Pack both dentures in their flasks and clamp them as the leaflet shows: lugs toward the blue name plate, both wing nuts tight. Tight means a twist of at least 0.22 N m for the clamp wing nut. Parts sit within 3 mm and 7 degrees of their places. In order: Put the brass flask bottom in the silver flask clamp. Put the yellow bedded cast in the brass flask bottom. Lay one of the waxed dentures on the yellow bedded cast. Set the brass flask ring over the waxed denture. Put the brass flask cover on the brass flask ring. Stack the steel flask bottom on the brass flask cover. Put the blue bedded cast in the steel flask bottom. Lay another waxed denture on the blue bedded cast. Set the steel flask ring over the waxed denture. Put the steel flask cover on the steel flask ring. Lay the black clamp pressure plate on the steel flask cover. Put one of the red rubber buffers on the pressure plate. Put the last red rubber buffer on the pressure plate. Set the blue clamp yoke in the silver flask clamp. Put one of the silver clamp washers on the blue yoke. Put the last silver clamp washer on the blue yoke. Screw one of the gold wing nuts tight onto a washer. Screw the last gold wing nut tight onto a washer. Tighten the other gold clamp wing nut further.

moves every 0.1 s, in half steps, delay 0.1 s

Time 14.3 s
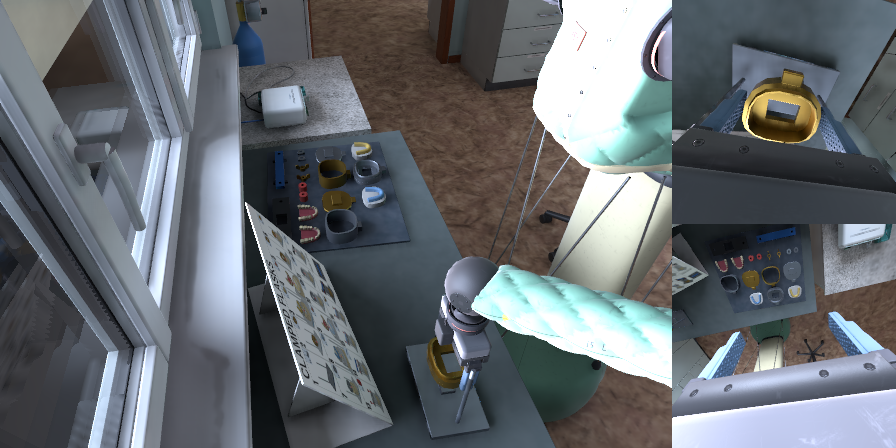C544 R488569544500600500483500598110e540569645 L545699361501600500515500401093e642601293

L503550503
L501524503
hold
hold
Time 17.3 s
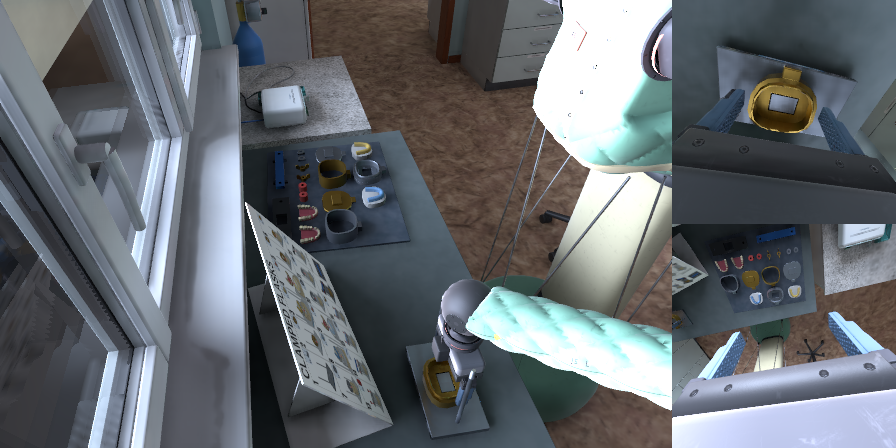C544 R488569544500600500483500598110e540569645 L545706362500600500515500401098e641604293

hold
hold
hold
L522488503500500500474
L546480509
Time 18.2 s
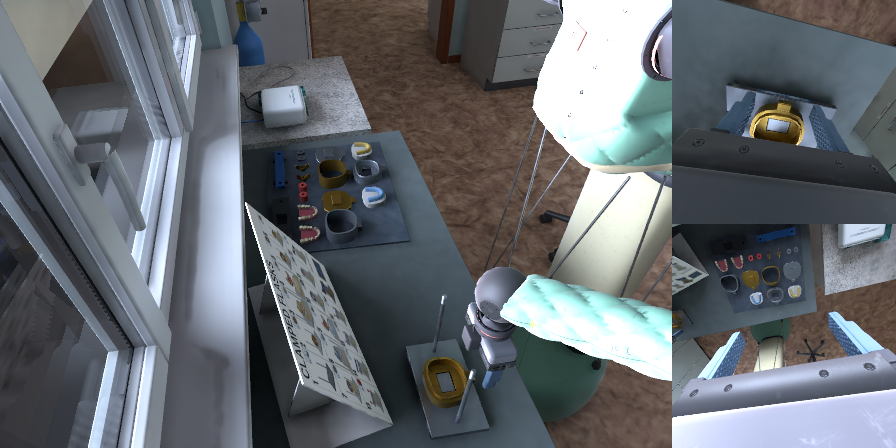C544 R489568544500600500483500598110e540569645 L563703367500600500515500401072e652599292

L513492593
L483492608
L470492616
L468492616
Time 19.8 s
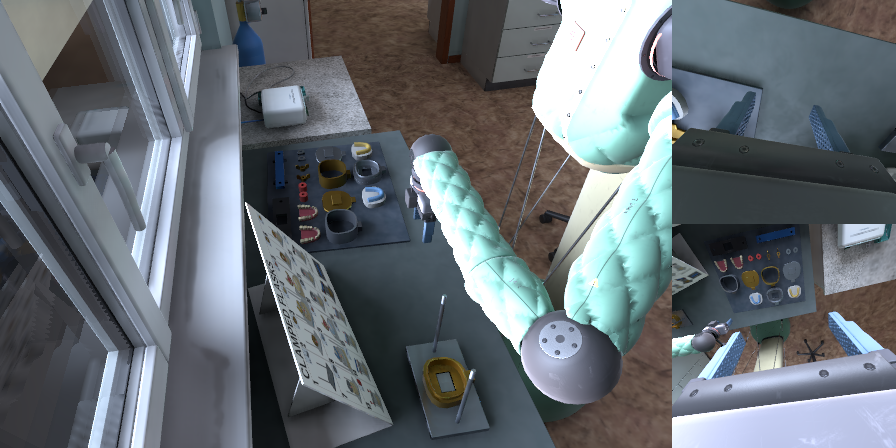C544 R488569545500600500483500598110e540569645 L540699459500600500514500401072e566638336

L470492610e419522604
L468492614500502500500
L468492614
L468492614
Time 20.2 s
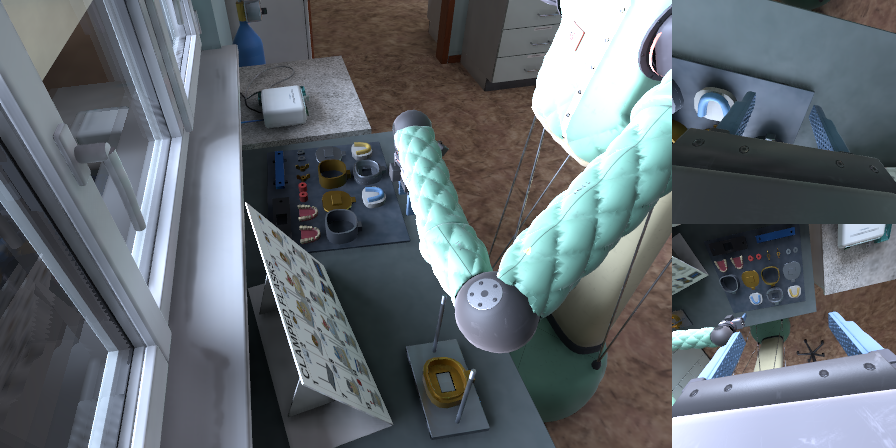C544 R488569545500600500483500598110e540569645 L533698482501600499514499401072e550642358

L469490612e444512610
L469490612e445506613
L469492612e452504613
L470494610e461508611
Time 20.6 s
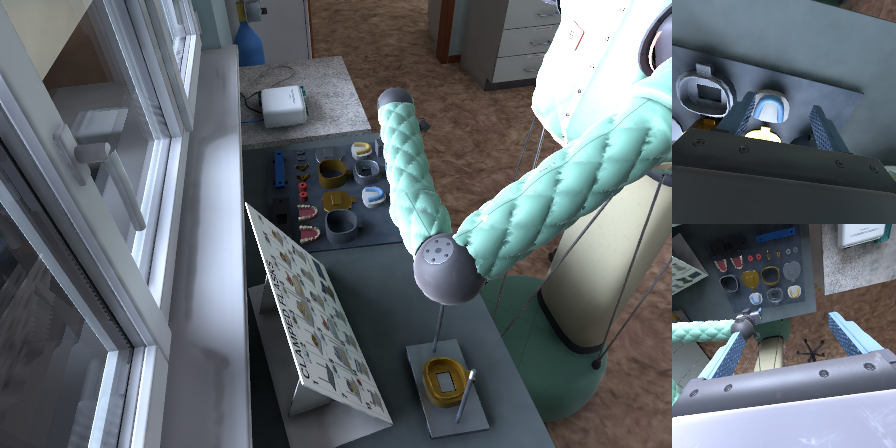C544 R488569545500600500483500598110e539569645 L526697505501600499514499401072e539644381

L468490614501502503500e463502616
L469492612e468500614
L470492610e475498614
L467492611e478496615
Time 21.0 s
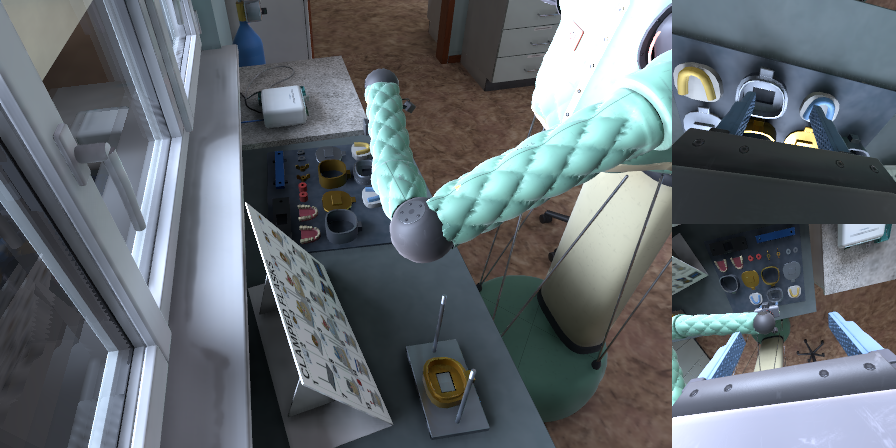C544 R488569545500600500483500598110e539568645 L518695529500600499513499401072e532644404

L467492611e482492618
L469496606
L473508601
L477524583
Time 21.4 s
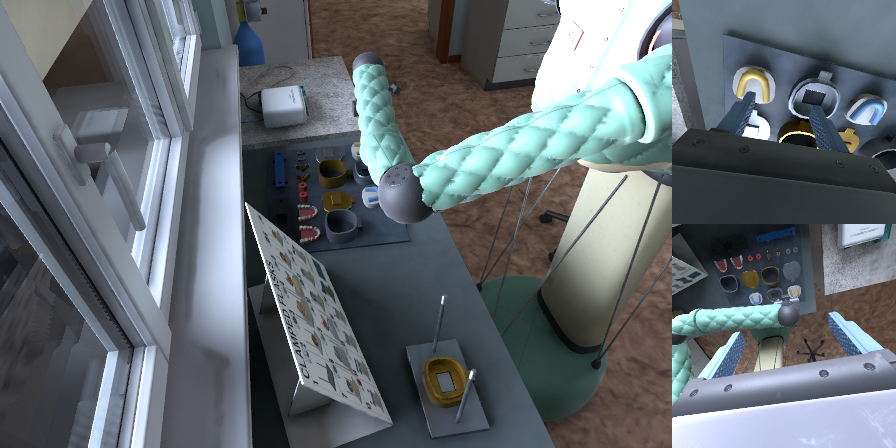C544 R488569545500600500483500598110e539568645 L512696552500600499513499401072e529643427

L485538550
L495540521
L499528502502502501500
L501510498
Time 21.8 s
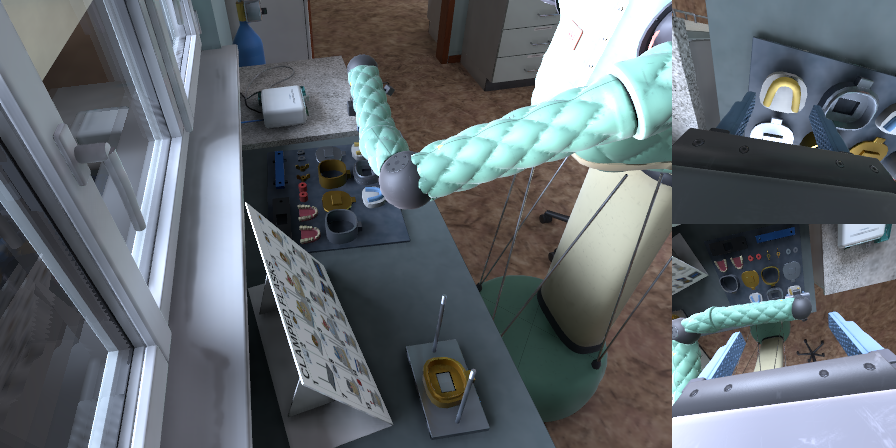C544 R488569545500600500483500598110e539568644 L509703559500600500512499401072e531646434

hold
hold
hold
hold
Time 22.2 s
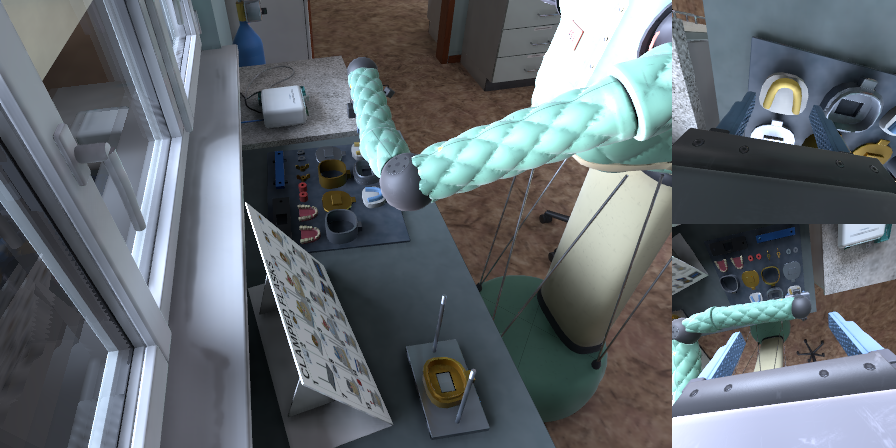C544 R488569545500600500483500598110e539568645 L509704559500600500512500401072e531646434

L501496496
L502496494
hold
hold
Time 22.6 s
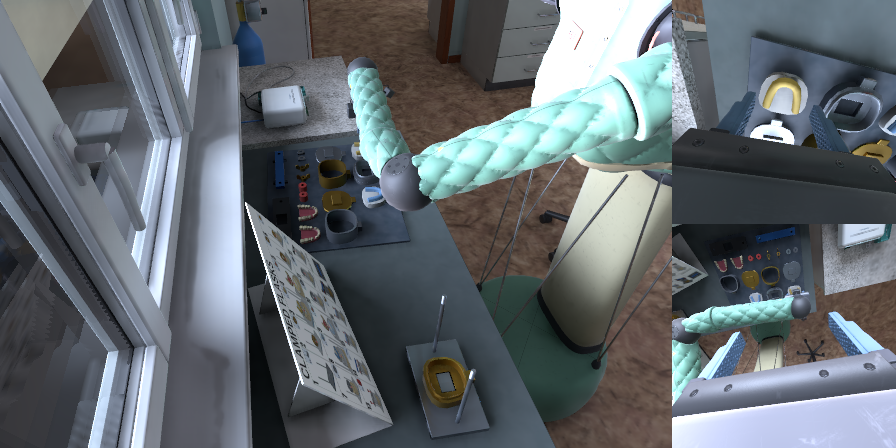C544 R488569545500600500483500598110e539568645 L509704559500600500512500401072e531646434

hold
L499516497e501502511
L496534499
L497538497
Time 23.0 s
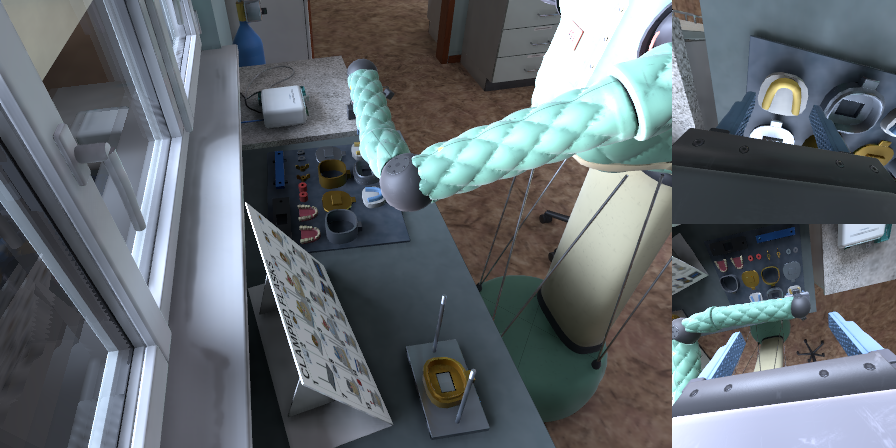C544 R488569545500600500483500598110e539568645 L509707558500600500512500401072e531647434

L501528498
L503514499
L504504499
hold
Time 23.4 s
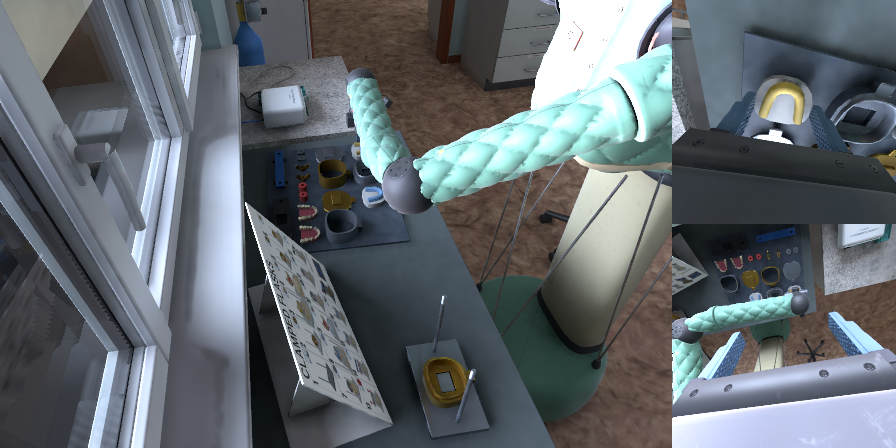C544 R488569545500600500483500598110e539568645 L508711558500600500512500401072e532649434

hold
L503496499500500500460
L503496499500500500460
L503496499500500500460
L503498499500500500460
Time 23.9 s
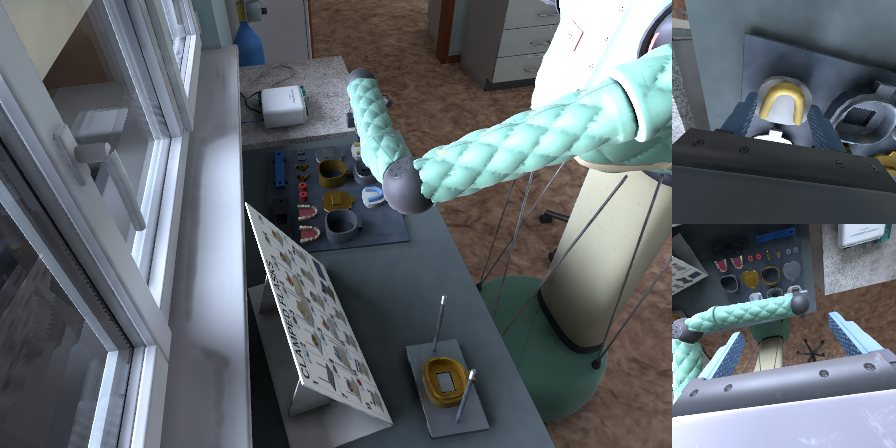C544 R488569545500600500483500598110e539568645 L509711558500600500512500401056e532649434

L503498499500500500490
L503498499500500500490
L503498499500500500490
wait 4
L504468495
L504438487
L510426465e484472472
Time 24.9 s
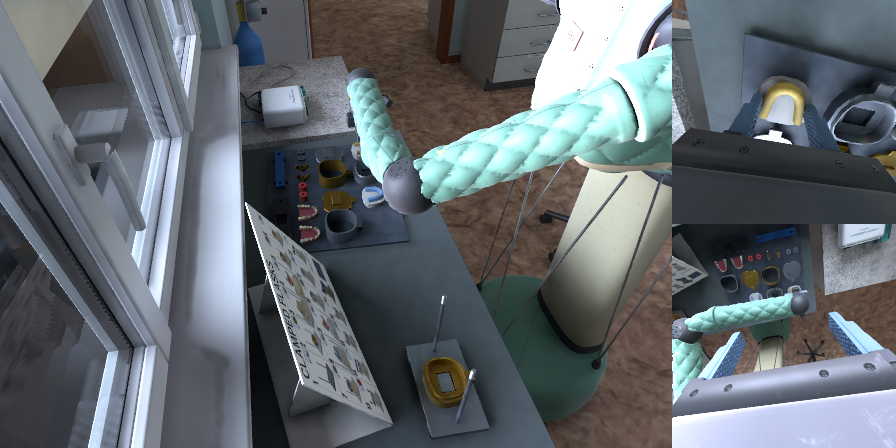C544 R488569545500600500483500598110e539568645 L509708558500600500512500401055e531647433

L518438439e488476447
L527460414e496490423
L532480397e506504405
L534494387e512508396
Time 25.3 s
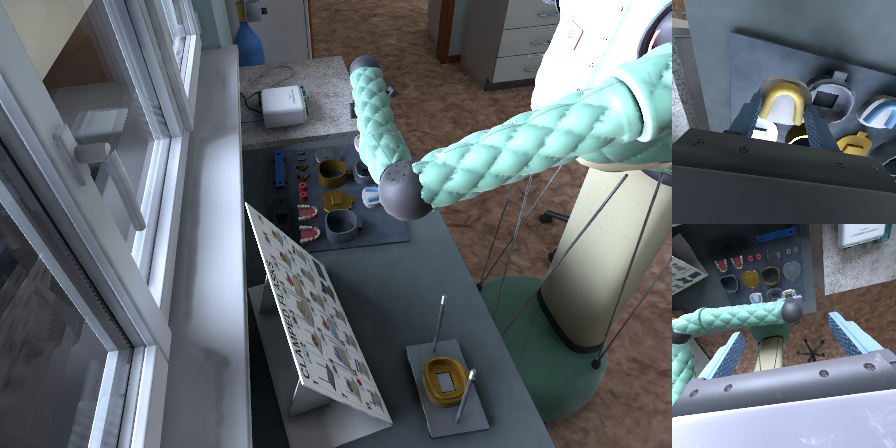C544 R488569544500600500483500598110e539568645 L513698545500600500512500401055e530644417

L534496385e516506396
L534498387e520502397
L534498385e525500394
L535498389e530500398
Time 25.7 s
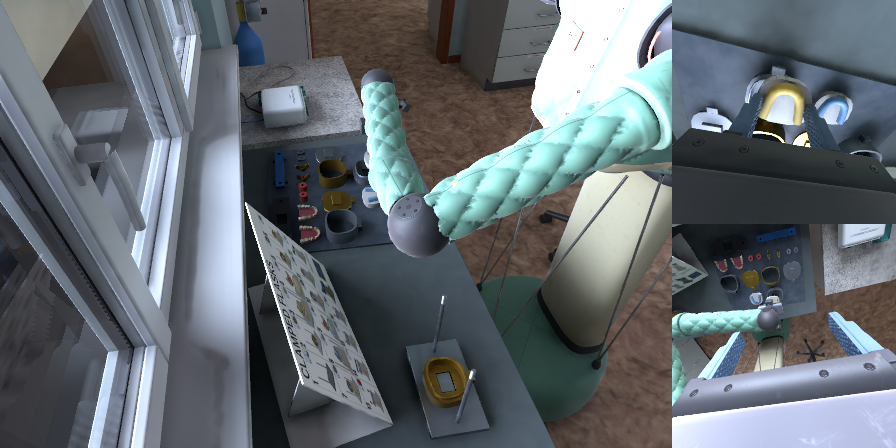C544 R488569545500600500483500598110e539568645 L519697521500600500512500401055e535644393

L533498389500498500500e534498398
L534498385e539494395
L534496387e543492396
L533496389e546490399
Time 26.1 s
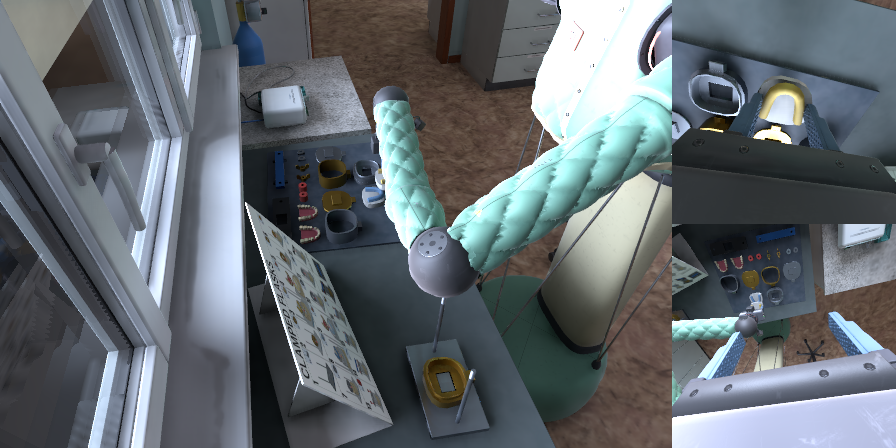C544 R488569544500600500483500598110e539568645 L526697499500600501513501401055e543643371

L534498387e551484397
L533498389
L533496389
L534496385498498499500
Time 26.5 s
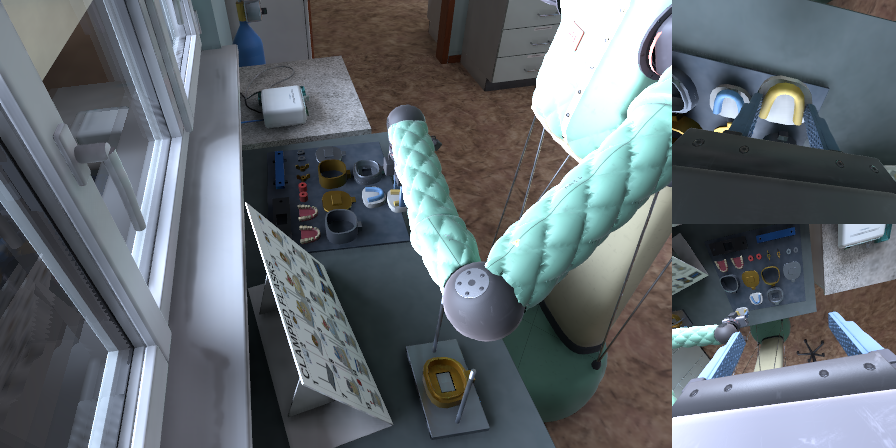C544 R488569545500600500483500598110e540569645 L533697476500600501513501401055e556640349

L533496389e570472405
L532496391e573466408
L533496389e582464407
L534498387e589466410
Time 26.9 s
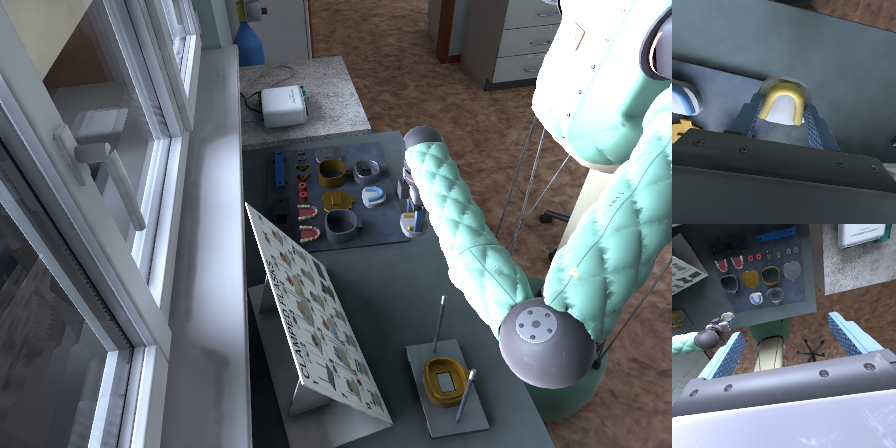C544 R488569544500600500483500598110e540569645 L539697453500600500513500401055e572633329

L533496389e594464415
L533496389e599460419
L534496387e604454423
L534498385e608452429
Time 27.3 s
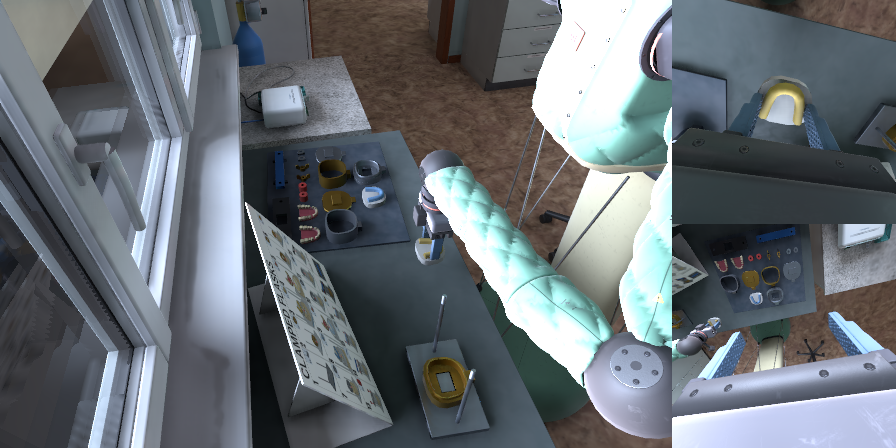C544 R488569544500600500483500598110e540569646 L546697430500600500513500401055e594625311

L533496389e608450437
L533496389e609450444
L534496387500498500500e611448453
L534498387e611444457
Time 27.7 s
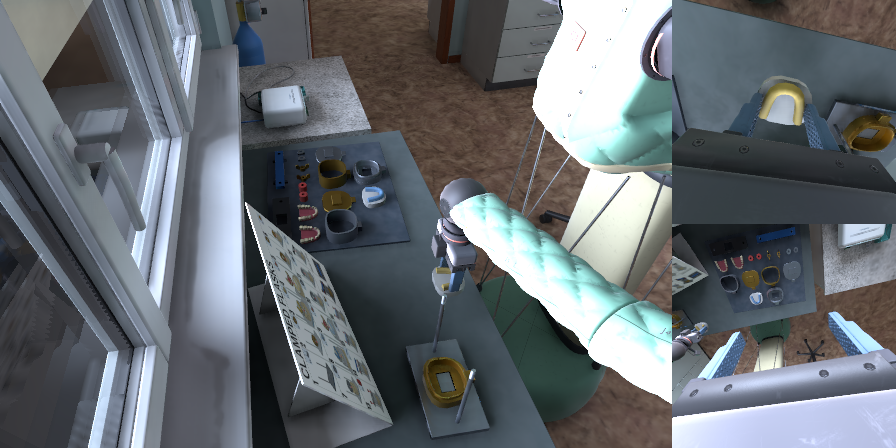C544 R488569544500600500483500598110e540569645 L553697407500600500513500401055e618614299

L533496389
L534496387
L531496388498500499500
L521496393
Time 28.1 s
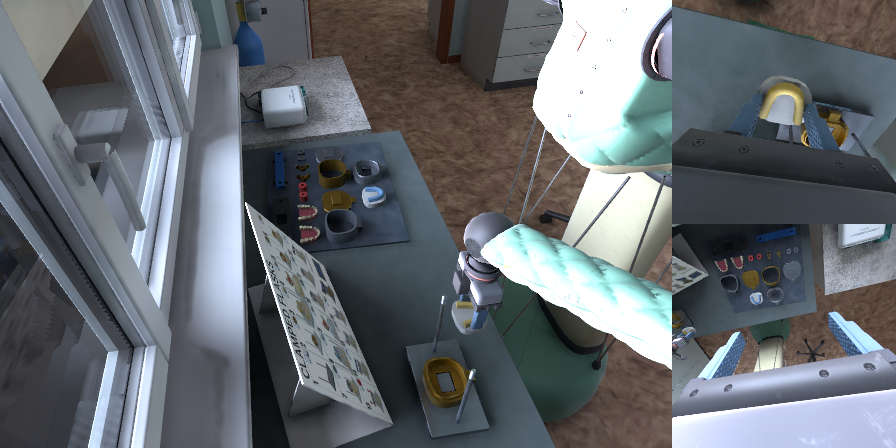C544 R488569544500600500483500598110e540569645 L560697384500600500514500401055e642603293

L506496401
L473496417
L439496442
L417498464
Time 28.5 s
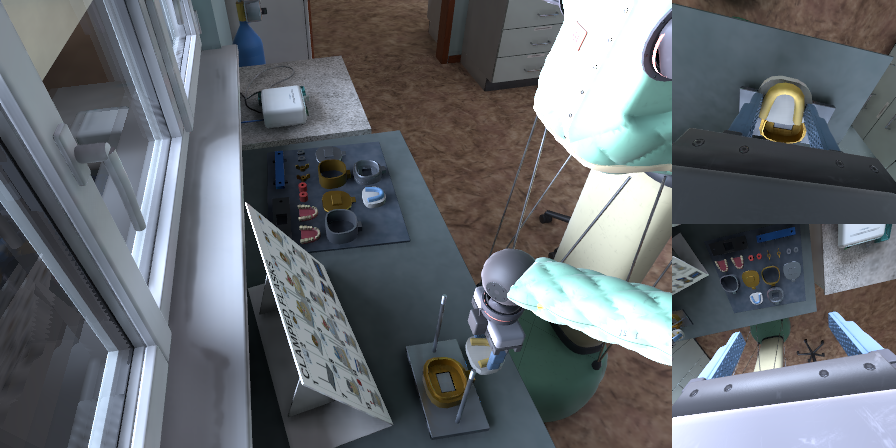C544 R489569544500600500483500598110e540569645 L558697365500600500514500401055e650598292

L415502482
L439512494e439520507
L466520499
L489514501
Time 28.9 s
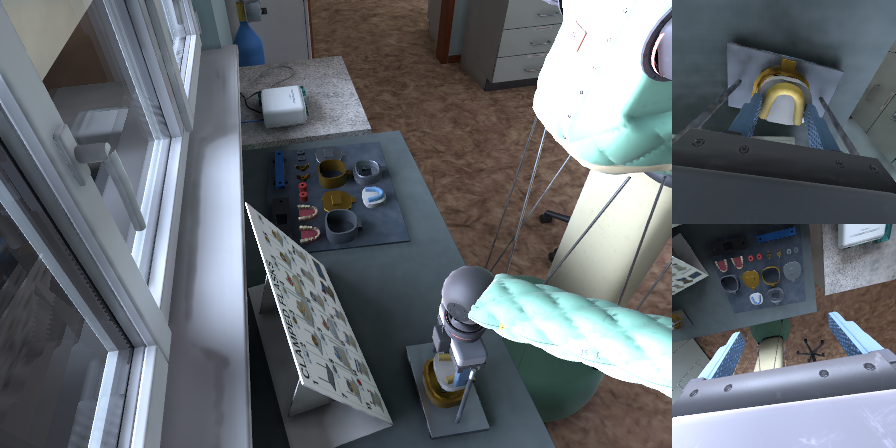C544 R488569544500600500483500598110e540569645 L543699360501600500514500401055e641601293

hold
hold
hold
hold
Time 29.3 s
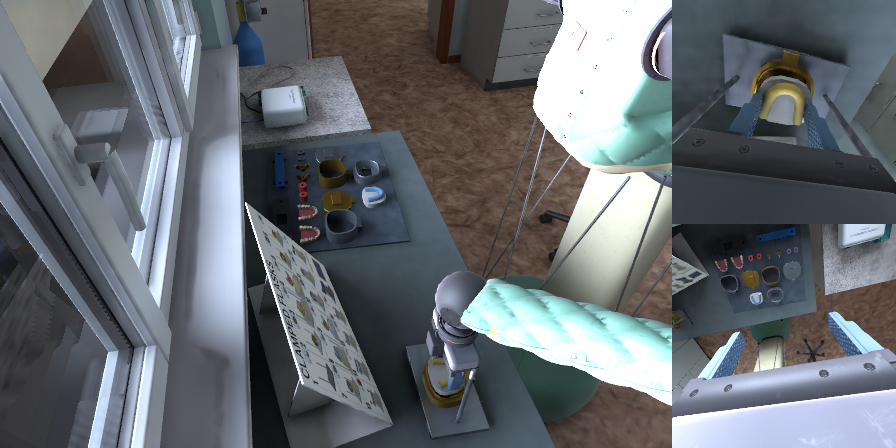C544 R489569544500600500483500598110e540569645 L542700360500600500514500401055e640602293

hold
L501496503
L503496505
hold
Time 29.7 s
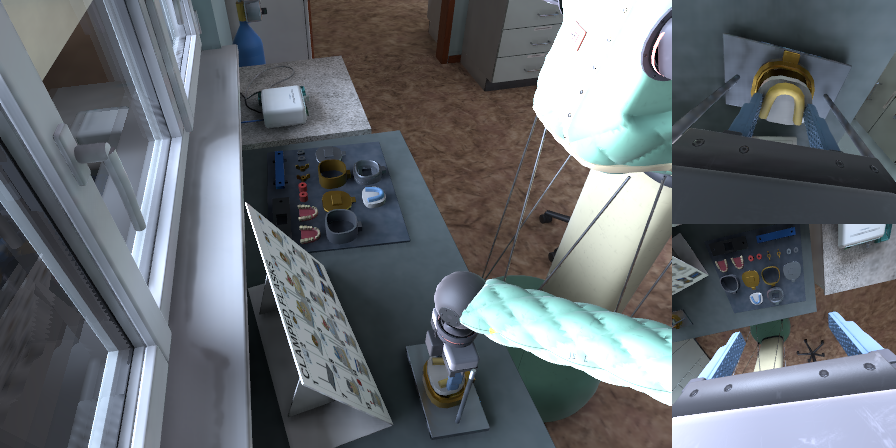C544 R488569544500600500483500598110e540569645 L542701360500600500514500401055e640602293

L501496503
hold
hold
L506498502
L510502501
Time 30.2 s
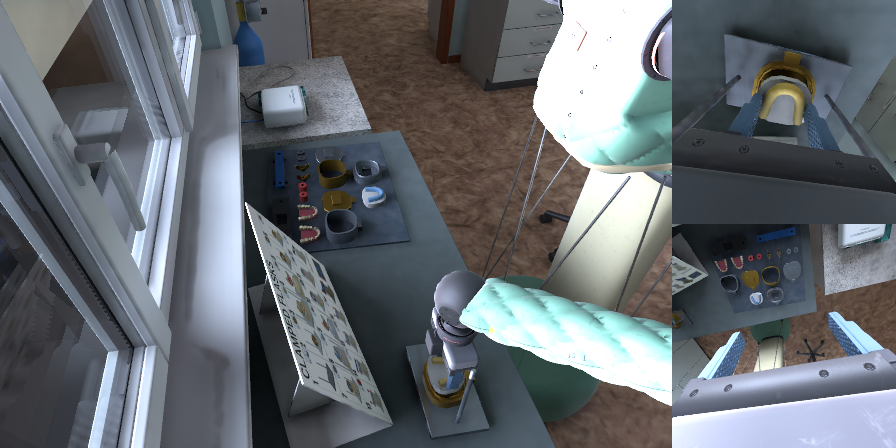C544 R488569544500600500483500598110e540569645 L542701361500600500514500401055e640602293

L510512501
L506520502
L501522503
L501518503
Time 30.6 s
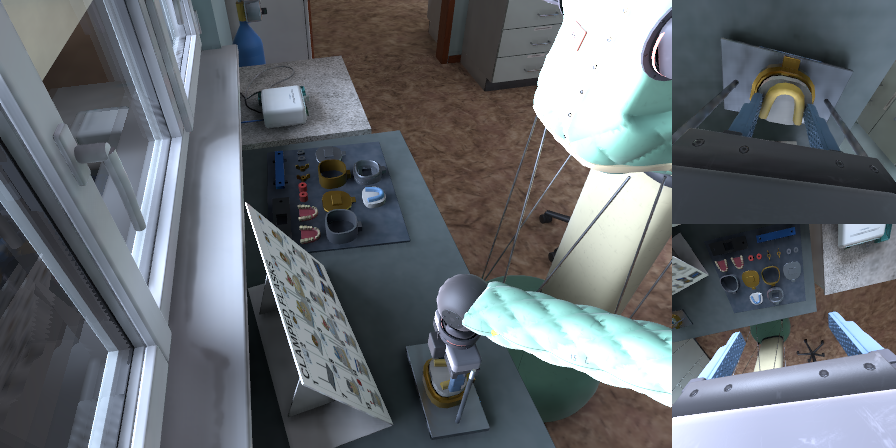C544 R488569544500600500483500598110e540569645 L543704361500600500514500401055e639603293

L502512501
L502506501
hold
hold
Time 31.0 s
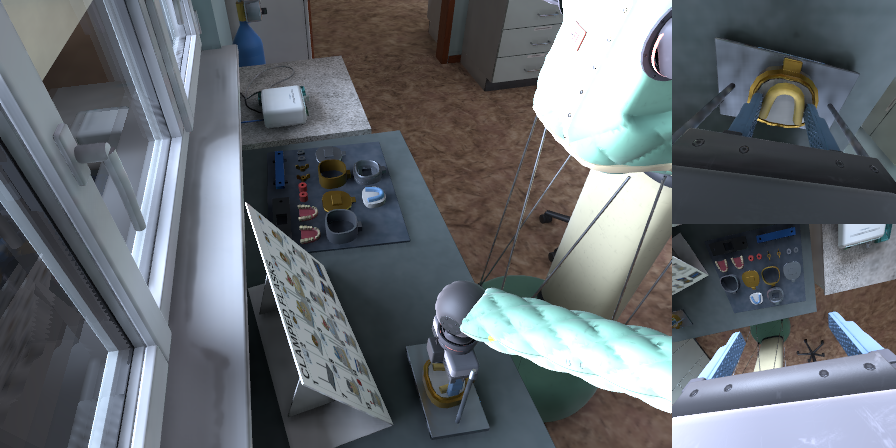C544 R488569544500600500483500598110e540569645 L543707361500600500514500401055e639604293

hold
hold
L502498501500500500516
hold
hold
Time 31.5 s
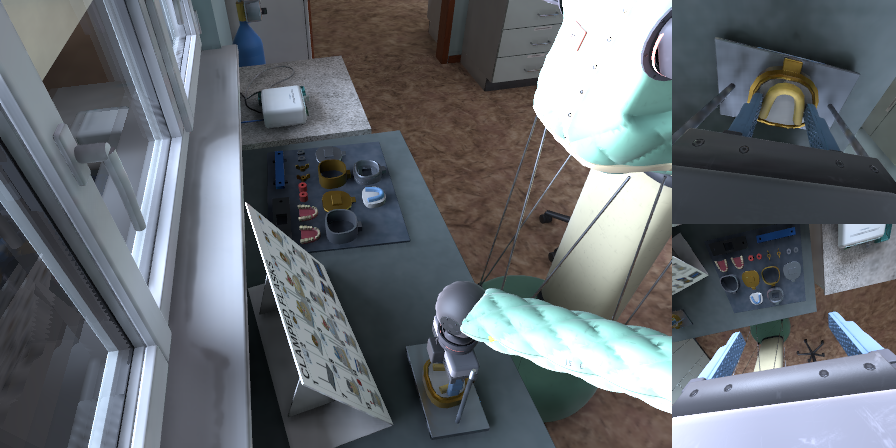C544 R488569544500600500483500598110e540569645 L543707361500600500514500401066e639604293

hold
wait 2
L501494503
L501490503
L501484503
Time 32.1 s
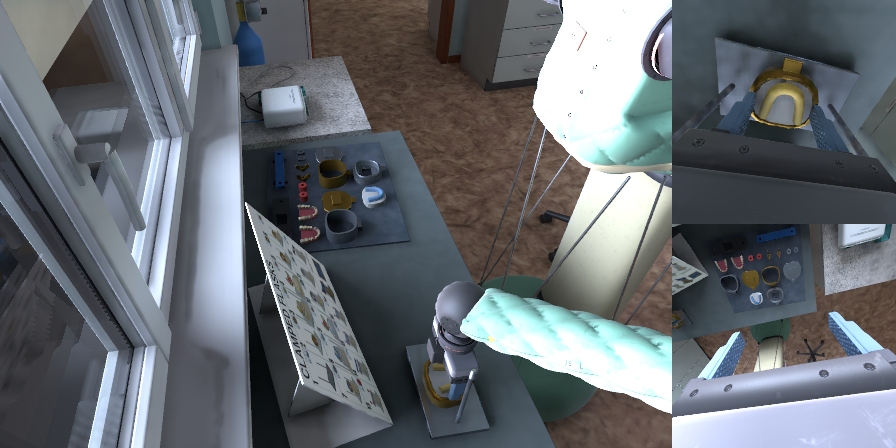C544 R488569544500600500483500598110e540569645 L543707361500600500514500401071e639604293

L502480501
L492478499
L472478497
L442482496
